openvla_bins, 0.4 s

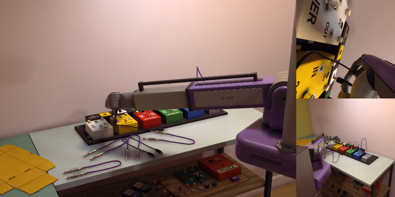R -134 44 1923, 50 19 84, -83 -17 53, 0, tips 18 36 105, 19 55 103, 7 33 70, -8 29 64, -17 31 56. Base. Camera 797, -2 -94 -34

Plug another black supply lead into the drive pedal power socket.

128 132 130 127 127 130 0 128 128 128 128 128 128 128 128 128 128 128 128 128 128 128 128 128 128
